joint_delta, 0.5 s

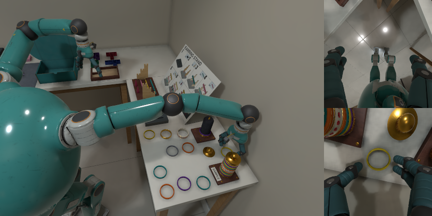R joints 117 67 120 36 71 88 45, 428 -739 40, 0 1 -100, 49 87 1, 62, tips 0 -40 146, 12 38 146, -12 39 147. L joints 135 60 -71 107 -66 99 -9, 439 80 190, 0 0 -100, 0 -100 0, 126, tips 0 75 145, 12 -74 147, -12 -74 147. Torso joints 341. Base. Camera -178 -640 758, 67 29 -69, 45 -89 6

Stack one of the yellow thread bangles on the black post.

R476496518496509488503501t500499500i500501500m500500500 B500500500
